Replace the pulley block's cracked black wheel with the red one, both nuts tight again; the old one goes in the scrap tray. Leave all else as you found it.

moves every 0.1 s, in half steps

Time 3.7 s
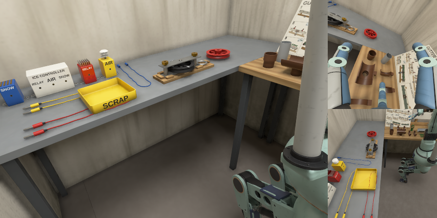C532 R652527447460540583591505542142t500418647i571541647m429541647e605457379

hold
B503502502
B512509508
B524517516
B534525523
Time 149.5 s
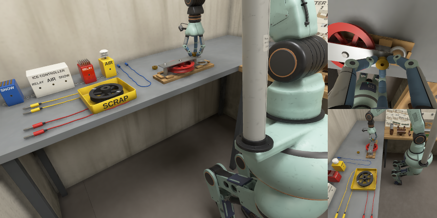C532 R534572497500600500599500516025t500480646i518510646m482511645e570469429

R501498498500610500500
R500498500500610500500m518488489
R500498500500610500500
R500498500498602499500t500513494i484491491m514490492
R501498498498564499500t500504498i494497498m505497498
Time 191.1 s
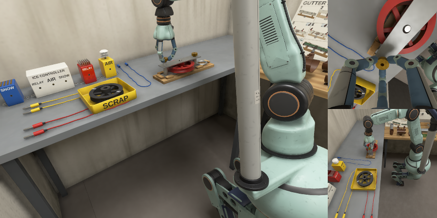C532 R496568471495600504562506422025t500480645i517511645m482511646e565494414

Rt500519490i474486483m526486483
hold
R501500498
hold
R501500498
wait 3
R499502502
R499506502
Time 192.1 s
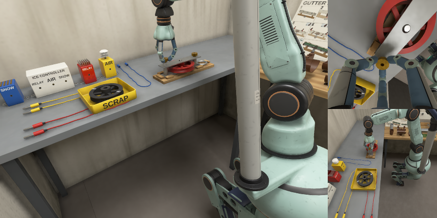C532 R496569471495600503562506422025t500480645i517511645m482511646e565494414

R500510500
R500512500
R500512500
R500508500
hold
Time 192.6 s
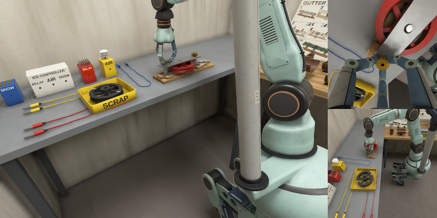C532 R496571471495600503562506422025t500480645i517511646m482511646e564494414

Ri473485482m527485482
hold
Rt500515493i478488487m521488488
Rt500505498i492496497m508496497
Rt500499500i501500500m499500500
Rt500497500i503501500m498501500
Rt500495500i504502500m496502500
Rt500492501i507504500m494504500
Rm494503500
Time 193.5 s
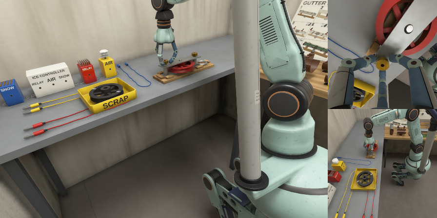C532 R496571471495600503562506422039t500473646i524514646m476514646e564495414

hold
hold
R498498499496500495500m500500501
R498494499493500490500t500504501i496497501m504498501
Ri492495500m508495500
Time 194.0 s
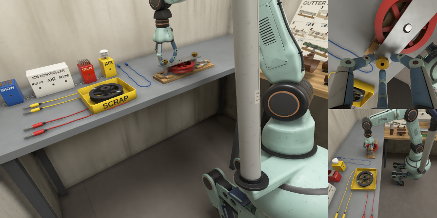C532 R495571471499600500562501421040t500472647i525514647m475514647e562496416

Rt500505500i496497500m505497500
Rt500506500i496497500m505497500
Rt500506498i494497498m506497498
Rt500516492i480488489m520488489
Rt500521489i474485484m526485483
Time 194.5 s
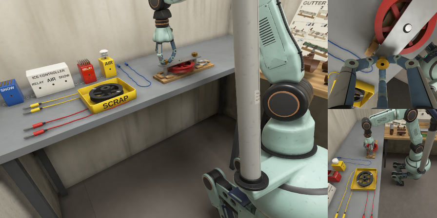C532 R496571471500600500562500421025t500480645i518510646m482510646e562496416

Rt500518491i477487486m523486486
Rt500519491i476486485m525486485
R500500500
R500502500500508500500
R500502500500546500500m524486485
R500502500498588499500t500518491
R500500500498606499500
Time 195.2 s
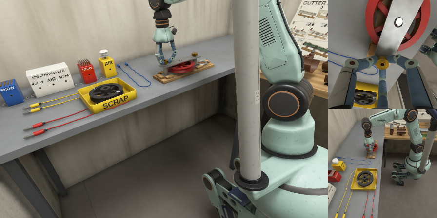C532 R496571471500600500531500405025t500480645i518510645m483511646e562496416

R500500500501608498500i476487486m522486486
R500502500501610498500
R500502500500610500500
R500500500500610500500
R500500500500610500500
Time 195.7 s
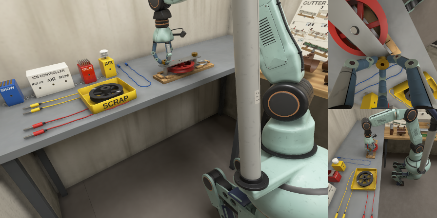C532 R496571471500600500443500418025t500480645i518510645m483511645e562496416

R500502500500612500500
R500502500498610499500
R500500500498610499500
R500500500500612500500
R500502500500610500500
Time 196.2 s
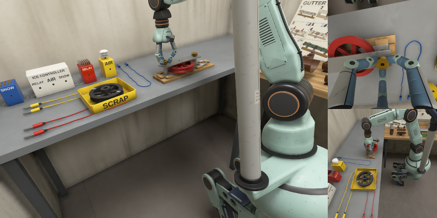C532 R496571471500600500400500508025t500480645i518510645m483511645e562496416

R500502500500610500500
R500500500501610498500
R500500500500610500500
R499502502500610500500i475488485m522485486
R499502502500610500500
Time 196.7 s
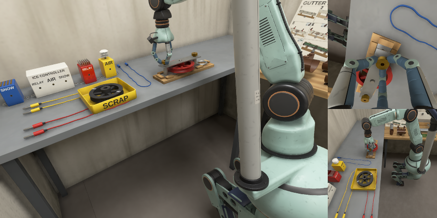C532 R496571471500600500467500594025t500480645i518510645m483510645e562496416

R499500502500608500500
R500500500500610500500
R500502500500612500500
R500500500500612500500
R499500502500610500500
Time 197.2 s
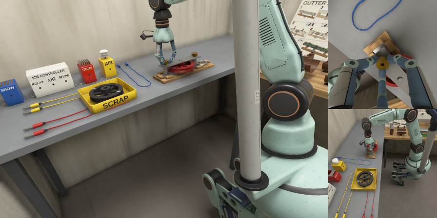C532 R496571471500600500565500576025t500480645i518510645m482510645e562496416

R499502502501610498500
R500502500501608498500
R500500500500610500500
R500500500500610500500
R500502500500602500500t500514494i482490490m518489490
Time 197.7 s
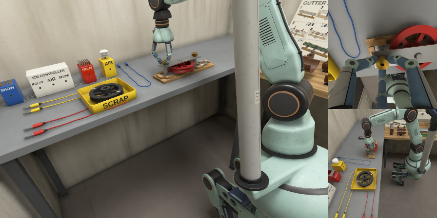C532 R496571471500600500600500493025t500480645i517510645m482510646e562496416

R500502500500564500500t500505498i494496497m506496497
R500500500500524500500t500499500i501500500m499500500
Rt500497500i502502500m497501500
Rt500495500i503503500m496502500
Rt500492500i506504500m493504500
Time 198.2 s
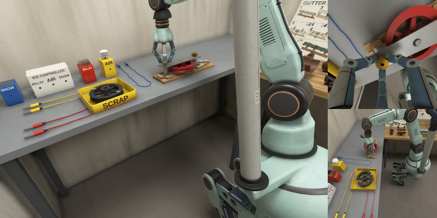C532 R496571471500600500589500455031t500476646i520512646m479512646e562496416

Ri506503501
Rt500496501
hold
hold
R500500500500454500500
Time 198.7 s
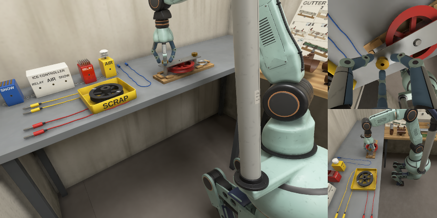C532 R496571471500600500589500455045t500469647i526515646m473515646e562496416

R500500500500406500500m500500501
R500500500500392500500
R500500500500390500500
R500500500500388500500
R500500500500390500500
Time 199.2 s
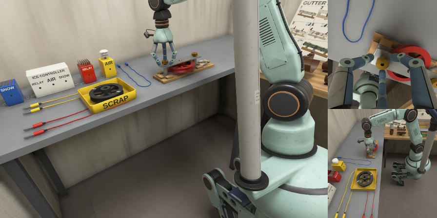C532 R496571471500600500587500549045t500469647i526515646m473515647e562496416

R500500500500390500500
R500500500499390502500
R500500500499390502500
R500500500500390500500
R500500500500390500500
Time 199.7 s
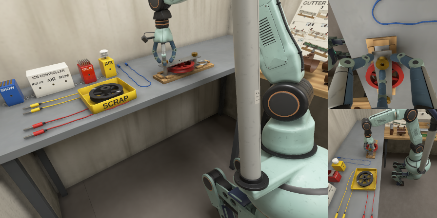C532 R496571471500600500502500600045t500469647i526515646m473515647e562496416

R500500500500390500500
R500500500500392500500
R500500500500390500500
R500500500500390500500
R500500500500390500500
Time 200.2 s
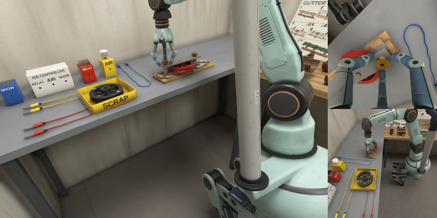C532 R496571471500600500410500543045t500469647i526515646m473515647e562496416

R500500500500390500500
R500500500500388500500
R500500500500390500500
R500500500500390500500
R500500500500390500500
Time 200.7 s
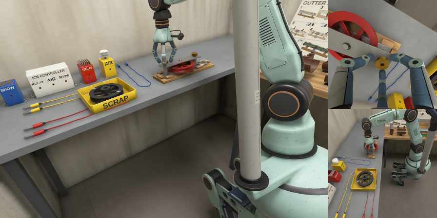C532 R496571471500600500417500444045t500469647i526515646m473515647e562496416

R500500500500390500500
R500500500500390500500
R500500500500392500500
R500498500500390500500
R500498500500390500500t500506500i496498500m505497500
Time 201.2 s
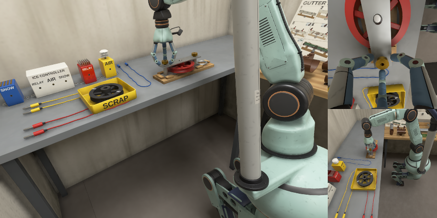C532 R496571471500600500508500400044t500470647i526515647m473515647e562496416

R500500500499390502500
R500500500499400502500t500506500i496498500m505497500
R500500500500438500500t500505500i496498500m505497500
R500500500500476500500i496498500
Rt500509497i489494496m512494495
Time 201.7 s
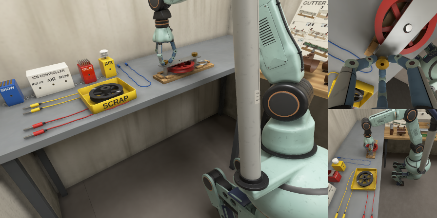C532 R496571471500600500563500422030t500477647i520512647m480511647e562496416

R500500500500508500500t500515493i482490491m519489490
R500500500500548500500t500512494i486492492m516491491
R500500500500588500500t500509495i489493494m512493493
R500498500501606498500t500509496i489495495m511493494
R500498500501610498500t500511495i486493493m513491492
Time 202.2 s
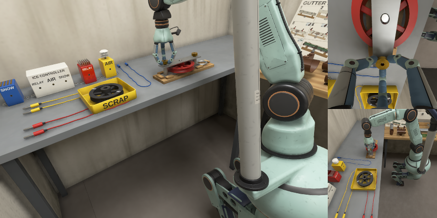C532 R496571471500600500502500400026t500479646i519510646m483511646e562496416

R500498500500610500500t500517492i479490488m520487488
R503498500500610500500t500518491i478489487m521486487
R501498498500610500500i477489487
R500498500500612500500i478489487
R500498500500610500500t500518491m521486486
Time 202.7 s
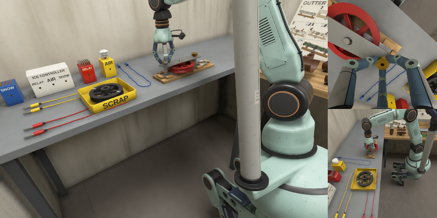C532 R496572471500600500414500448025t500480646i518510645m483510646e562496416

R500498500500610500500
R500498500498610499500
R501498498498610499500
R501498498500610500500
R500498500500610500500i477488487m522485486
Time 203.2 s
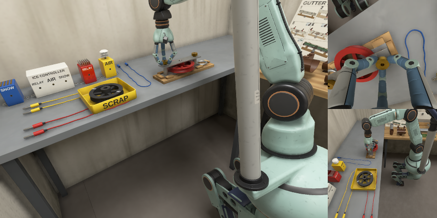C532 R496572471500600500408500539025t500480646i518510645m483510646e562496416

R500498500500608500500
R500498500501610498500
R500498500500610500500
R500498500500610500500
R500498500500610500500
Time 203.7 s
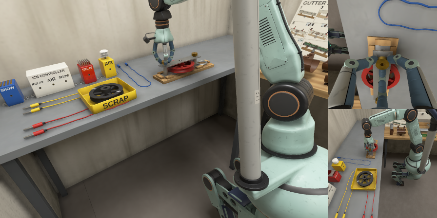C532 R496572471500600500497500600025t500479646i518510645m482510646e562496416

R500498500500610500500i478489487m521486487
R500498500500610500500
R500498500500610500500
R500498500500610500500
R500498500500612500500
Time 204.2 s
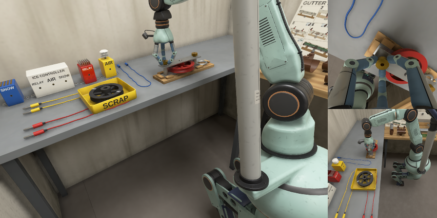C532 R496572471500600500585500553025t500479646i518510645m482510646e562496416

R500498500500612500500
R500498500500610500500
R500498500498608499500
R500498500498602499500t500513494i484492491m516489491
R500498500501564498500t500505498i494497497m506496497
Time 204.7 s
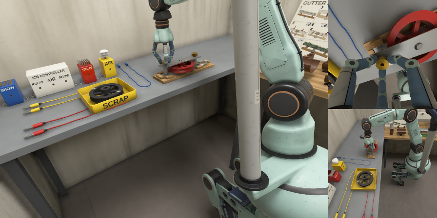C532 R496572471500600500592500460025t500479646i518510645m482510646e562496417

Rt500499500i501500500m499500500
R500498500500504500500t500497500i502501500m498501500
Rt500495500i504502500m496502500
Rt500492500i507504500m493504500
Rt500494500
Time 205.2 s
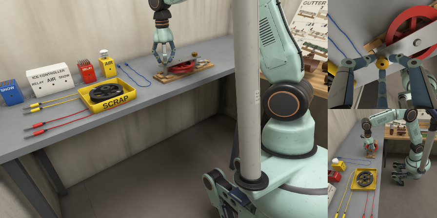C532 R496571471500600500590500456036t500473646i523513646m478513646e562496416

Ri504502501
hold
hold
R500500500500454500500
R500500500500406500500t500500501
R500500500500392500500
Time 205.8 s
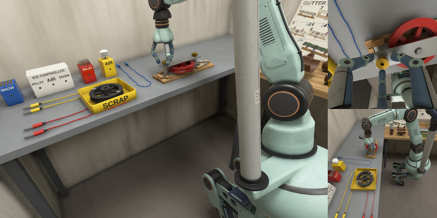C532 R496571471500600500599500489045t500470646i527515647m473515646e562496416

R500500500500390500500
R500500500499392502500
R500500500499390502500
R500500500500390500500
R500500500500392500500
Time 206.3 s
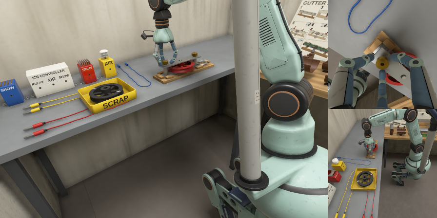C532 R496571471500600500568500574045t500470647i527515647m473515646e562496416

R500500500499392502500
R500500500499390502500
R500500500500390500500
R500500500500392500500
R500500500500390500500
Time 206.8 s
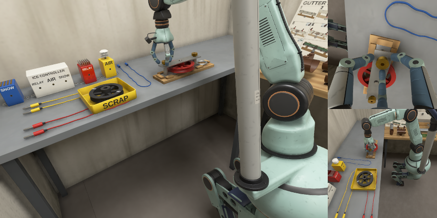C532 R496571471500600500461500592045t500470647i527515647m473515646e562496416

R500500500500390500500
R500500500499390502500
R500500500499390502500
R500500500500390500500
R500500500500390500500
